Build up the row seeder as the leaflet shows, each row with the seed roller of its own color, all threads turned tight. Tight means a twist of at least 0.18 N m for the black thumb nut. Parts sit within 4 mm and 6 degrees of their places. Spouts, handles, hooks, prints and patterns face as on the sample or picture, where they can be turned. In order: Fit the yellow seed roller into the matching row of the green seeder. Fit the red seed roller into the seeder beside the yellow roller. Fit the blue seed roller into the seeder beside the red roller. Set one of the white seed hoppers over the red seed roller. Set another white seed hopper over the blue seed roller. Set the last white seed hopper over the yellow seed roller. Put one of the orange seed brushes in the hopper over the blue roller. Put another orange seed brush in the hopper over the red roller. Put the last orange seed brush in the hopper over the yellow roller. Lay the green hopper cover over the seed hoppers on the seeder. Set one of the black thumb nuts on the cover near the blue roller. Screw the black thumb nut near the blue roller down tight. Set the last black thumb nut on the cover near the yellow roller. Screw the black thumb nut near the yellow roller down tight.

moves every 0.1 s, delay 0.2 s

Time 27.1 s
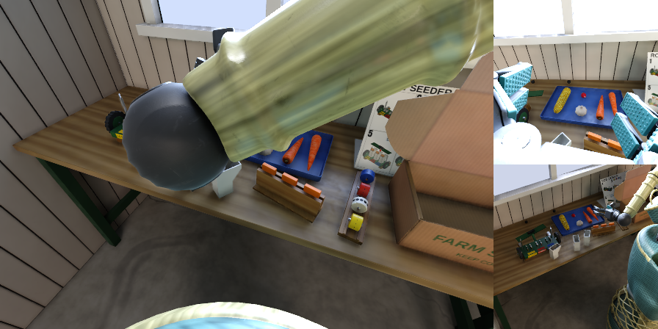C542 R498539343522523595590534471112e589468274

hold
B500500502
B500500507
B500500514
B500500521
R499500500 B500500528
R499500500 B500500534
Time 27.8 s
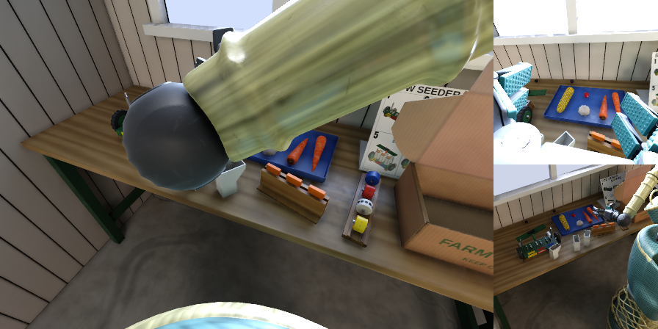C542 R498539343522523595590534471112e590468274

B500500540
B500500547
R499500500 B500500553
B500500558
B500500562
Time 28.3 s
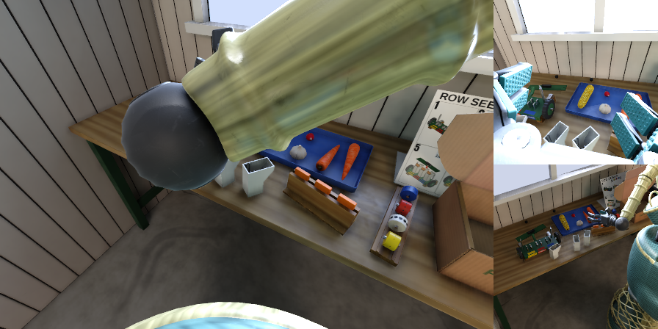C542 R497539343522523595590534471112e590468272

B500500567
B500500572
R499500500 B500500576
B500500579
B500500581
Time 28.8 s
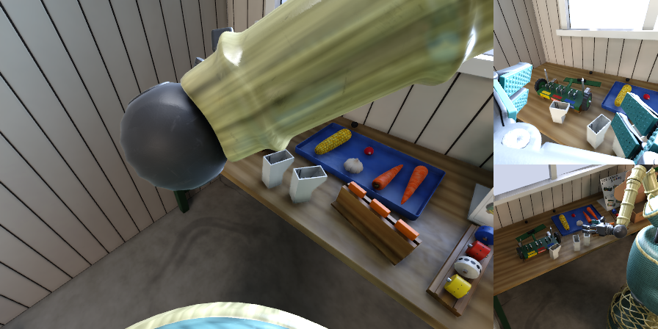C542 R497539343522523595590534471112e589468274

B500500583
B500500583
B500500585
R499500500 B500500585
B500500584
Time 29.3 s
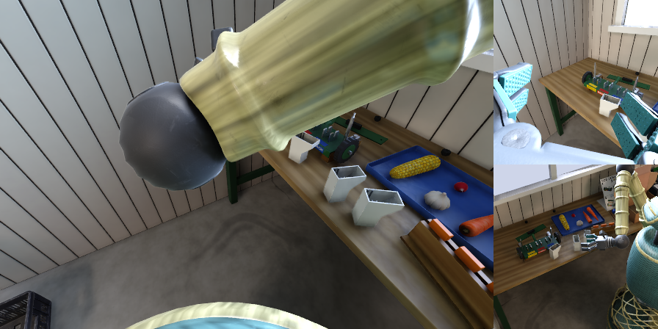C542 R497539343522523595590534471112e591468271

B500500584
B500500582
B500500580
B500500577
B500500574
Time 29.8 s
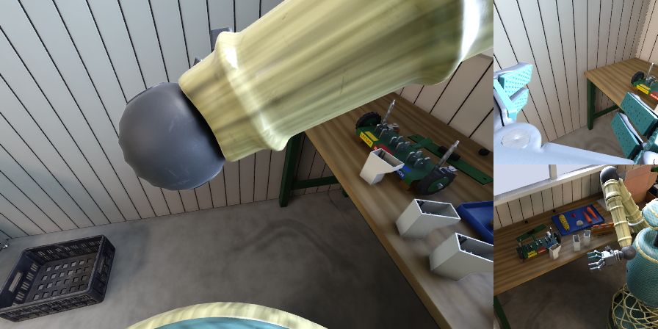C542 R497539343522523595590534471112e590468272

B500500571
R500500500 B500500566
B500500561
B500500555
B500500550
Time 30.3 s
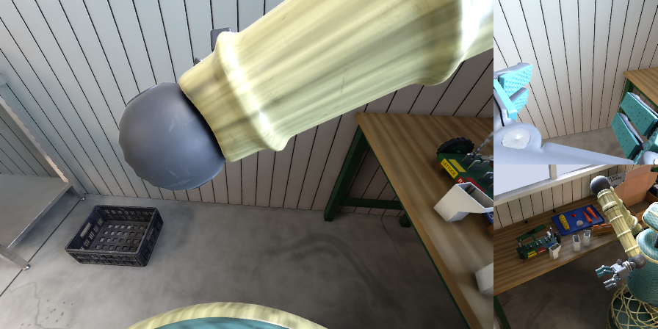C542 R497539343522523595590534471112e589468275

R501500500 B500500545
B500500538
B500500532
B500500525
B500500518
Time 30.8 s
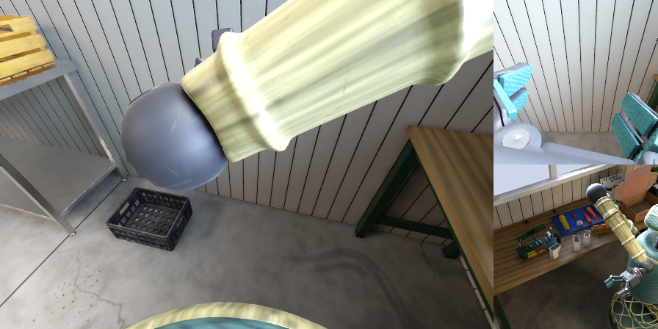C542 R497539343522523595590534471112e590468273

B500500511
R501500500
B505500501
B513500500
B521500500
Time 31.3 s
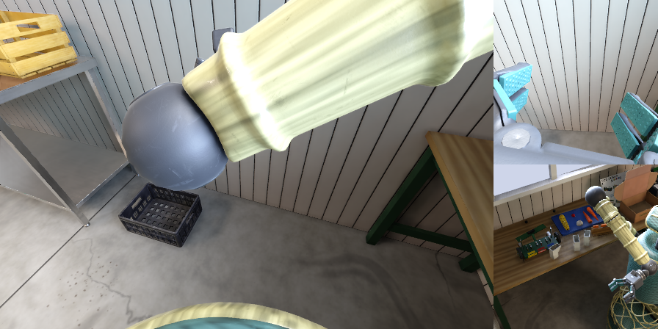C542 R498540343522523595590534471112e589468274

B530500500
B538500500
B546500500
B553500500
B558500500
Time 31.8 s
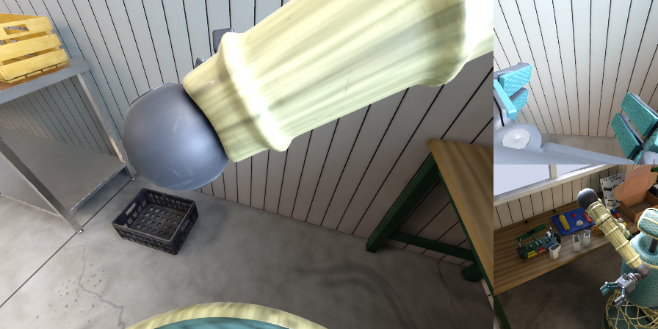C542 R498539343522523595590534471112e589468275

R500500500 B563500500
B566500500
B569500500
B570500501
B571500501
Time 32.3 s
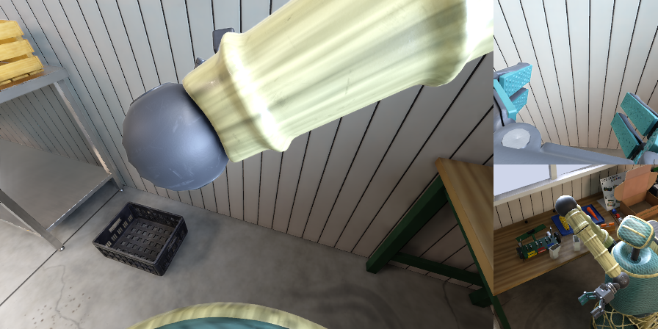C542 R498539343522523595590534471112e589468275

B568500500
B567500500
B562500501
B557500501
B551500500
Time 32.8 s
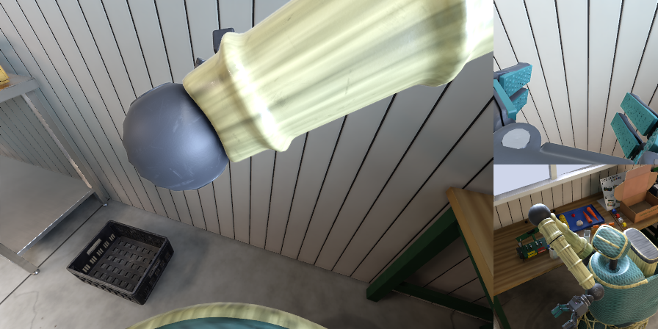C542 R498540343522523595590534471112e588468271

B545500500
B538500500
B529500500
B520500500
B511500500
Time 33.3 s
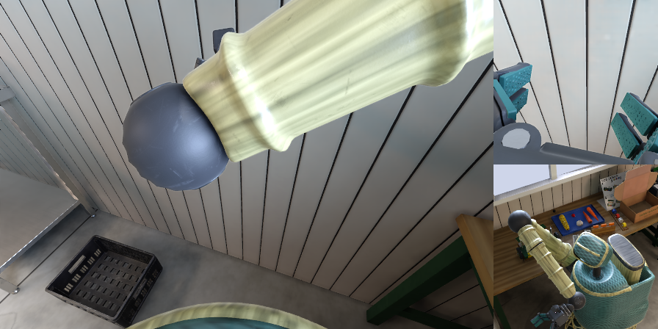C542 R498540343522523595590534471112e589468274

B504500499
B500500495
B500500490
B500500484
B499500477
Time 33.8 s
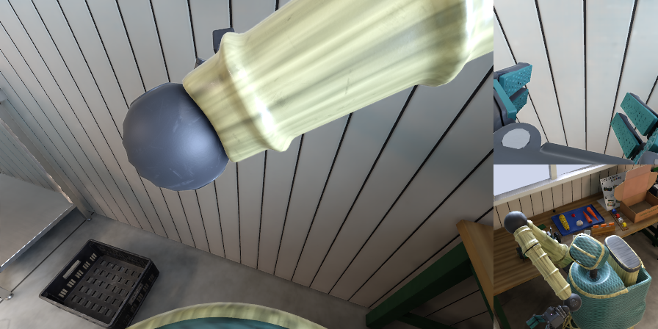C542 R498539343522523595590534471112e589468275

B499500471
R500499499 B500500466
B500500461
R501500500 B500500456
B500500451
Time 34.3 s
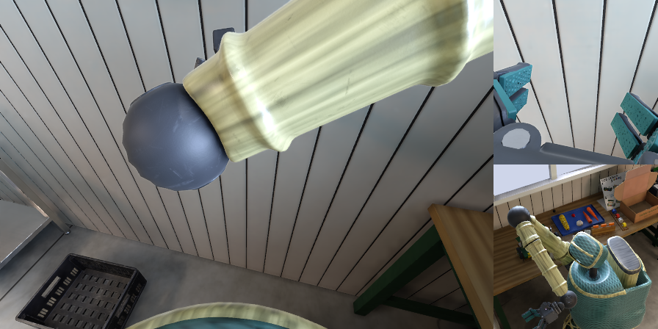C542 R498539343522523595590534471112e588468276

B500500446
B500500441
R500500500 B500500437
B500500433
B500500430
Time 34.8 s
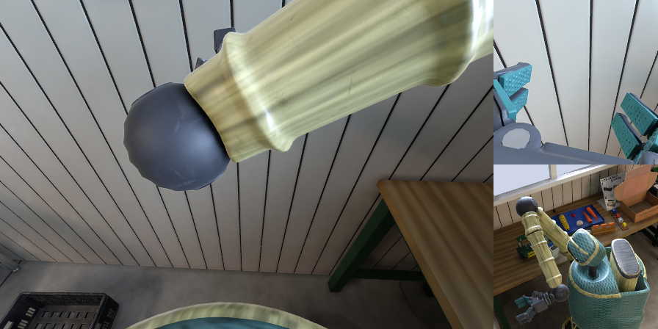C542 R498539343522523595590534471112e590468274

R500500500 B500500426
B500500424
B500500420
B500500418
B500500418
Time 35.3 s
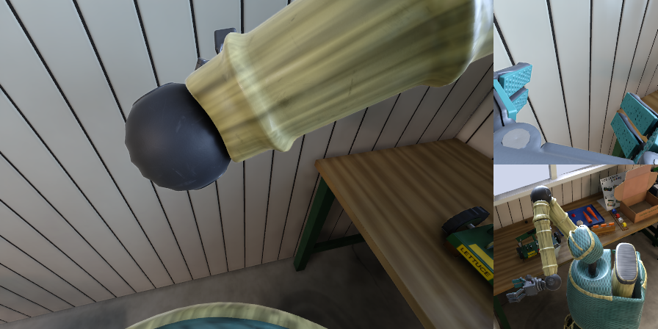C542 R498540343522523595590534471112e590468274

B500500416
B500500415
B500500414
B500500414
B500500414
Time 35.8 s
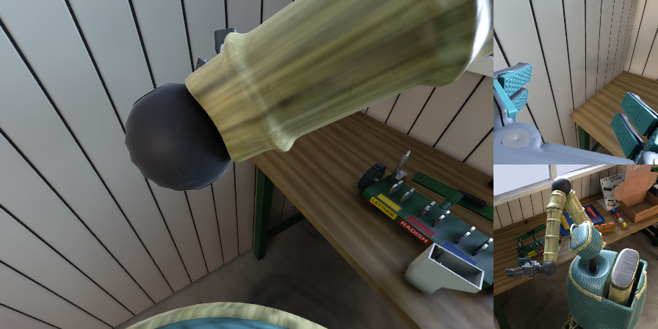C542 R498540343522523595590534471112e588468277

B500500415
B500500416
B500500419
B500500419
B500500422
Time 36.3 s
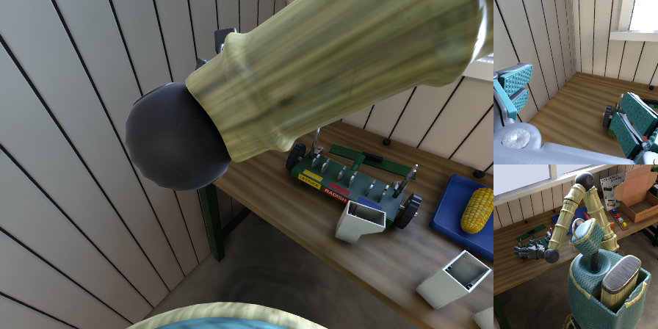C542 R498540343522523595590534471112e588468277

B500500425
B500500429
B500500432
B500500434
B500500439
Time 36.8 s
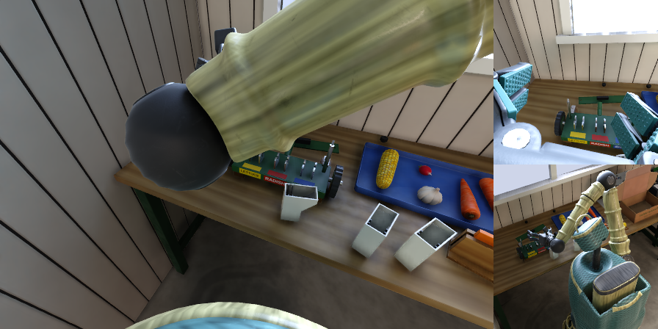C542 R498539343522523595590534471112e590468274

B500500443
B500500448
B500500453
B500500457
B500500463
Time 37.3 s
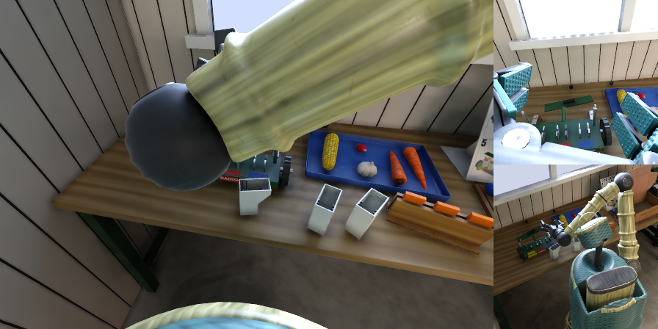C542 R498540343522523595590534471112e590468274

R499500500 B500500469
B500500474
B500500480
B500500486
R499500500 B500500492
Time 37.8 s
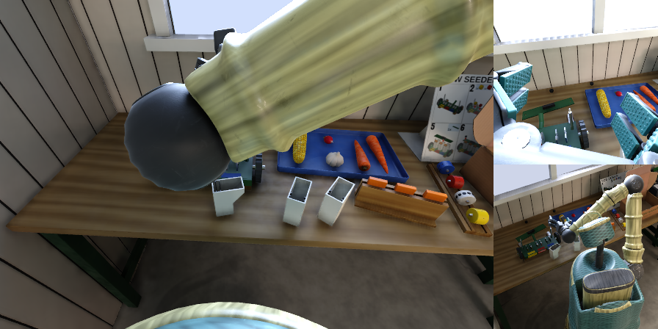C542 R498540343522523595590534471112e590468274

hold
hold
R503500503
R508500506499500501500
R520501512496501506500
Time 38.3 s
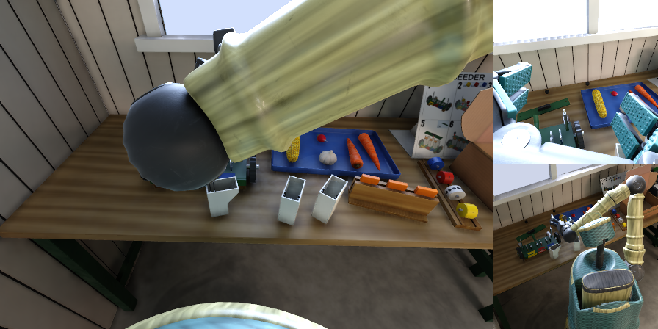C542 R498540343522523595590534471112e589468274

R532503516492503511460
R546509516486505518460
R556513512482508523460
R562518506481510524460
R562521501482510521477
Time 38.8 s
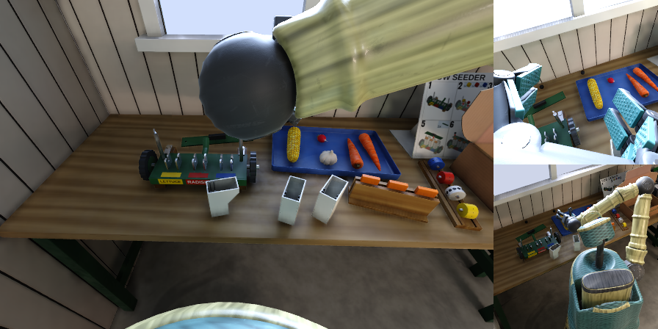C542 R515542350521542588579546459084e609477274

R560523497484510518500
R561524494485511515500e555543472
R561525492487510512500
R560526492488510511500
R559526491488510510500
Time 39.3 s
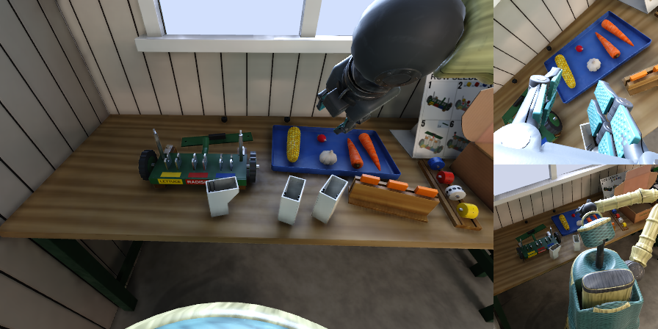C542 R545553350516571569553553434049e645500262

R559526491488510509500
R559526491489510509500e530538466
R560526491489510508500e527538467
R560526491488511508500e521533469
R558525492487512507500e517528471
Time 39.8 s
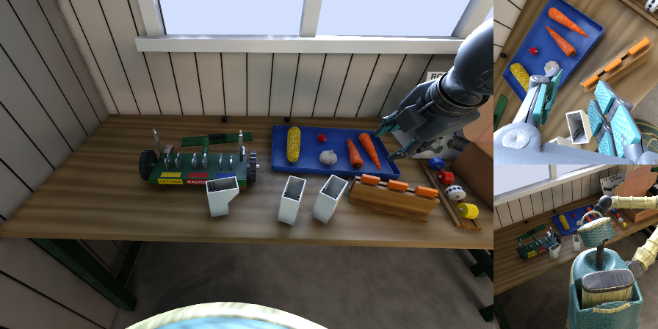C542 R581569345511588547527543414049e666522242

R558525492487512507500e513526475
R559525492487513507500e511524477
R560527492485514506500e508520484
R558528493485515505500e506518490
R551528494486514504500
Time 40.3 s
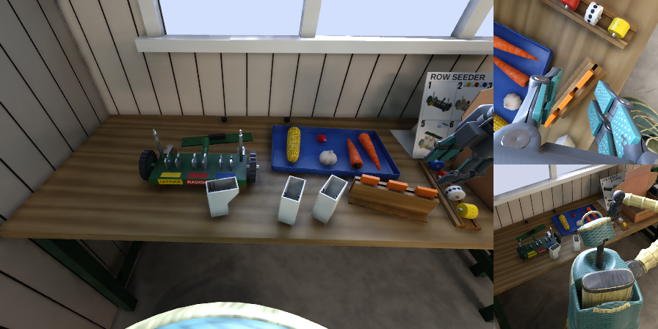C542 R614584340504597522501522403049e675538226

R542527495487512503500
R526522497491508502500
R511515499496504500500
R502506500
hold
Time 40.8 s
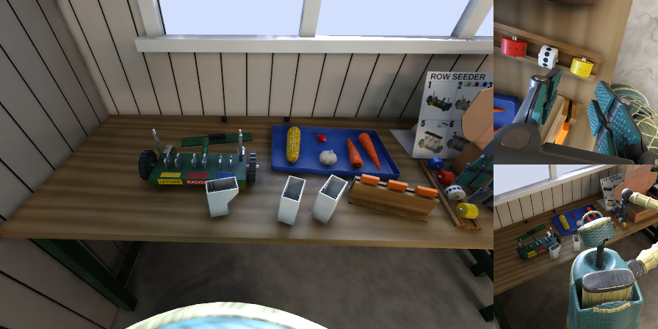C542 R635597336499600501481501402049e677546223

hold
R499499501
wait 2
R499499500
hold
R499499500
hold
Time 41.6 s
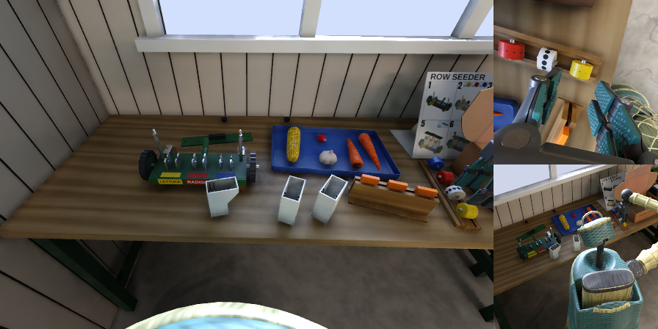C542 R636599337500600500480500402049e678546223

hold
R501507499500499500500
R503516497
R503523497
R501525498
R499522499
R499517499
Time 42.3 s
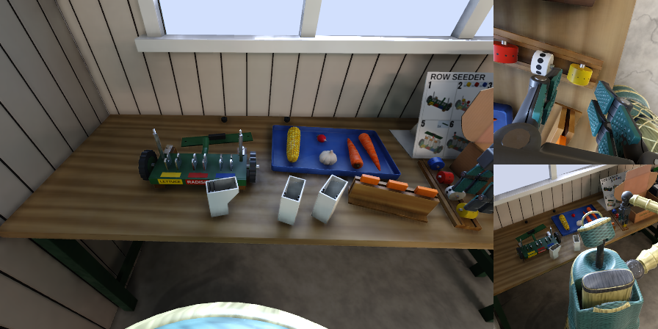C542 R637603336500600500480500402049e678548222

R500512499
R500507500
hold
R499500500
R499500500500500500480
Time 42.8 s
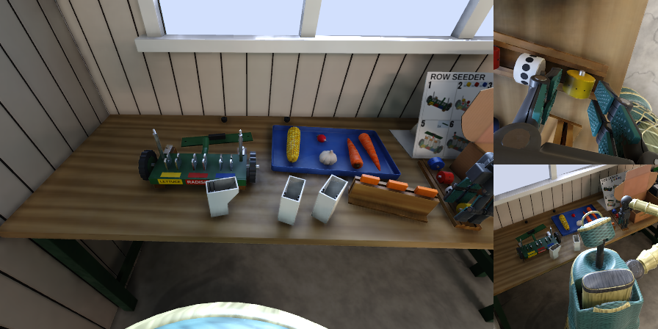C542 R637613335500600500480500402049e679550222

Re501505500
hold
R500500500
hold
R500500500500500500492
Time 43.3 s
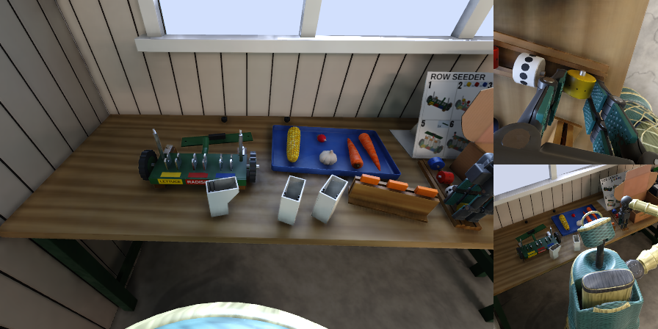C542 R637614335500600500481500402035e679552222

hold
hold
R499500501
hold
R499497500
R499494500
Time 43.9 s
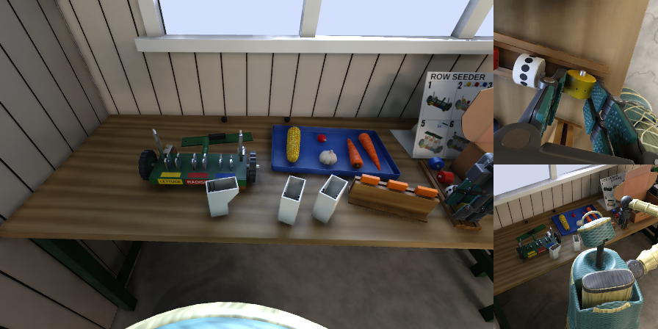C542 R637614335500600500480500402035e679552222

R500486500
R499478500500499500500
R494468501500495500500
R487460502501490499500
R473457506502481499500
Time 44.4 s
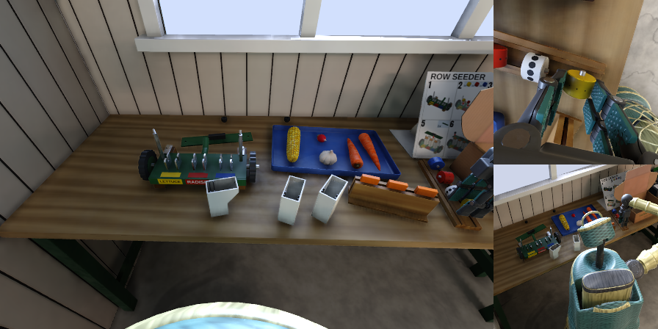C542 R637608335500600500481500402035e679550222

R459458508502472499500
R448464510503467498500e492481526
R442473509503466498500
R438481509503467499500
R436487509503468499500
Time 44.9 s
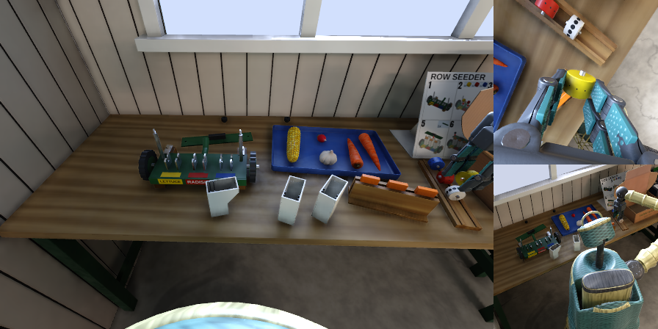C542 R621587339501600504521504402035e675540230

R435491509503469498500e485485539
R435494508503471498500e483486541
R434498508502472498500e480486544
R434499507502472498500e477486545
R435501507503472497500e475487545
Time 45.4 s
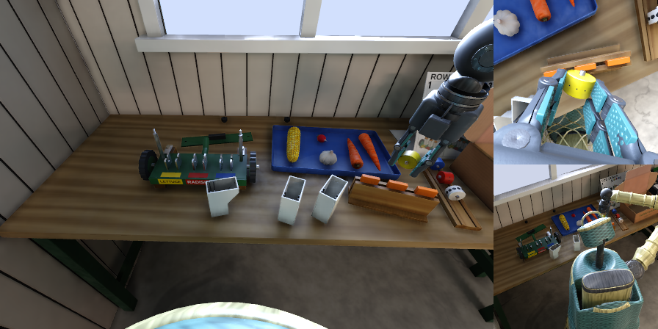C542 R586580344501600510572506431035e667530250

R435502506503472497500e472488546
R434503506503472497500e468489547
R433503507503472497500e464490548
R435503508503472496500e461491548
R435503509503472496500e457493548
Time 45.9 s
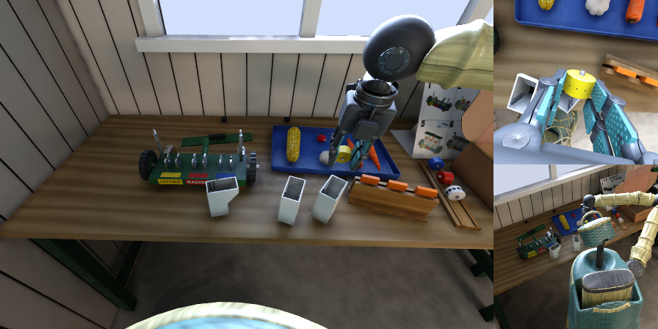C542 R551580347501599515597502478035e652522275

R436504510502472496500e455494545
R435504511502472495500e451495544
R435503512503473495500e449497542
R436503514503473495500e447498539
R436503516503472495500e444500537
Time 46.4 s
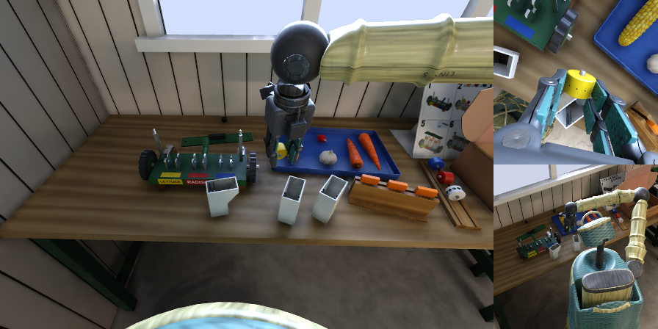C542 R519581352501598518597494525035e628517300

R435503518503472494500e443502534
R437504519504472494500e443504531
R438504519504470493500e443505527
R440505521504468492500e443507524
R442507522504468492500
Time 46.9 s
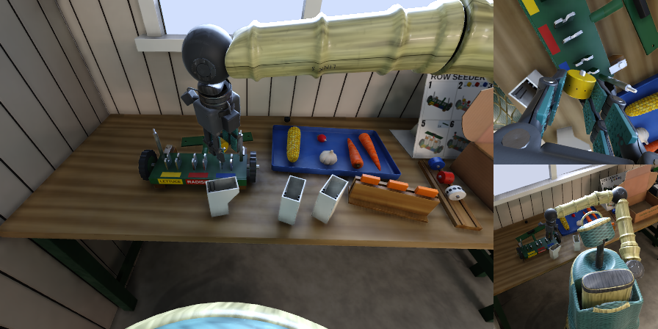C542 R481583360501597524566481573035e598517320

R451508519503471492500
R462509516503474493500
R475511511503481495500
R486513508502489497500
R495510504501495499500
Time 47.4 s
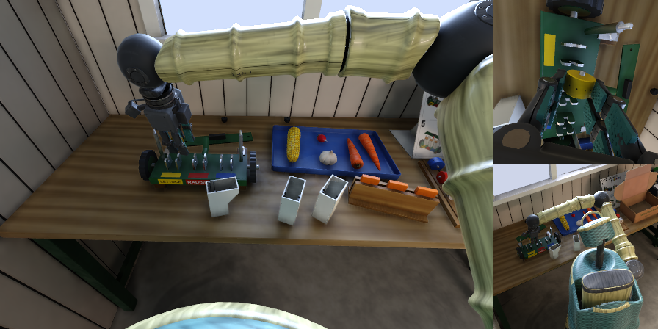C542 R453587370502596529514471595035e570521330

R499507502
hold
hold
hold
R501500500
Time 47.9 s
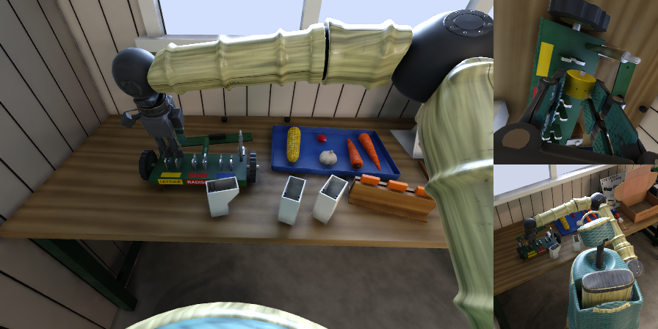C542 R449592372501595531503469595035e566524332

hold
R502500500
hold
hold
hold
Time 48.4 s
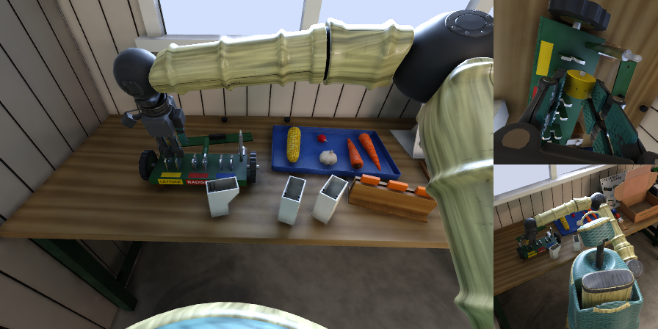C542 R450592372501595531503469595035e567524331

R497502499
R495504499500499499500
R496506499
R498508499500499500500
R500508499
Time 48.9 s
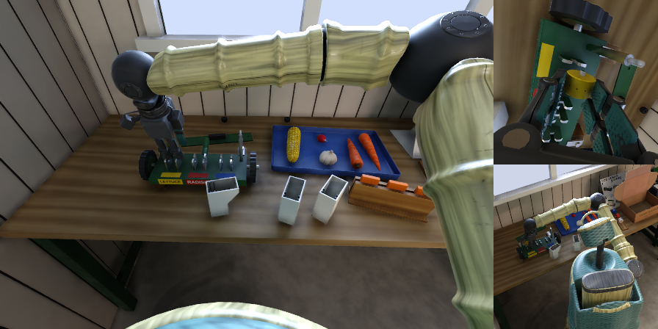C542 R449593372501595531503469595035e566524332

R500507500
R499506500
R499505500
R500502500
hold
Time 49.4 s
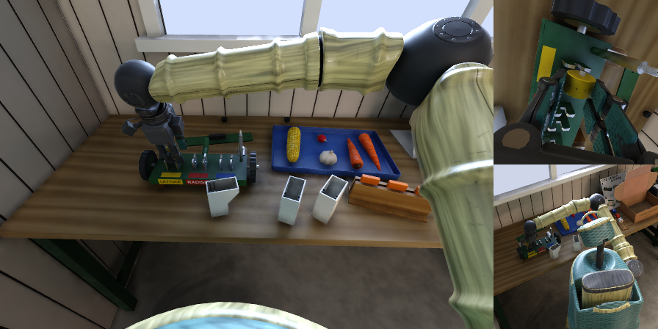C542 R448597372501595531502469595035e565526333

hold
R500500500
hold
hold
hold
R499500500
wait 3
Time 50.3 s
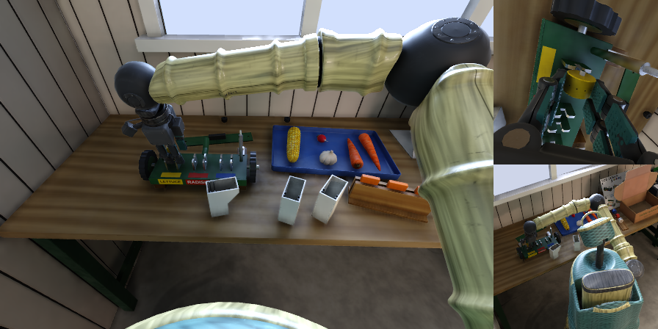C542 R448597372501595531502469595035e565526333

R500504499
R500509499
R500512500
R500513500
R500510500
R500506500
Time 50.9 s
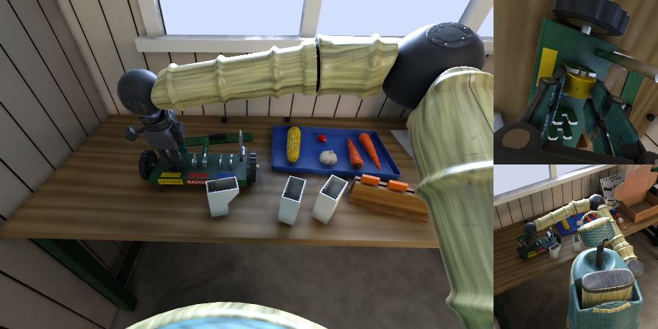C542 R448601372501595531502469595035e565527333

hold
hold
R500502500500500500514
hold
hold
hold
